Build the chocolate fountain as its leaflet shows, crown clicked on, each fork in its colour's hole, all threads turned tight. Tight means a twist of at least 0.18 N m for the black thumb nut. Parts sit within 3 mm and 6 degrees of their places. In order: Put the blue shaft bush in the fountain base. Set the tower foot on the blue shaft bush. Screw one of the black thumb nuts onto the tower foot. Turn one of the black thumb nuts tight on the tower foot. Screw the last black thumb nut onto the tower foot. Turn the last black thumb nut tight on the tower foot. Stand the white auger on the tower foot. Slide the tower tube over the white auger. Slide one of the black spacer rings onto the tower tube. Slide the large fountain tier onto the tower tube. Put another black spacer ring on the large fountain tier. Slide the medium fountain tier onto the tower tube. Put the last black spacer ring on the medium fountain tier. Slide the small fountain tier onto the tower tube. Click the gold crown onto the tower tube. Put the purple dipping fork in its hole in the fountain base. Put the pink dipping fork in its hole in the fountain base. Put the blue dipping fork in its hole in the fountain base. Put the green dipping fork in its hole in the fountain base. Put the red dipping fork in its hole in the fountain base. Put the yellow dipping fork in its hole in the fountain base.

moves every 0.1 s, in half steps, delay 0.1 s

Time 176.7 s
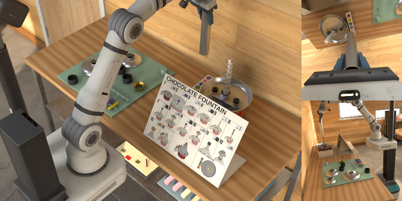C544 R549742619522596517440499580041e472695542

R574452421
R571470427
R555488442
R538502462
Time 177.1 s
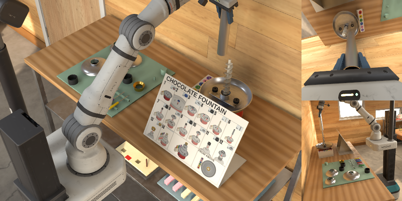C544 R567730600522596517440500580041e482699537

R520506480
R506506494
R499504499
hold
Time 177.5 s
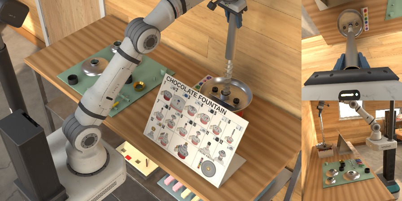C544 R573731595522596517440500580041e485700536

hold
hold
R500498500
hold
hold
